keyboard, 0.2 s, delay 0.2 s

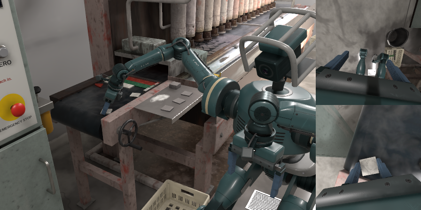R -262 617 1214, -42 90 4, 7 0 100, 47. L 230 503 574, 0 100 0, -68 0 73, 110. Base. Camera 1433, -1 44 90, 100 2 0

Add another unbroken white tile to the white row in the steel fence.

R> d1 r10 w1 x6
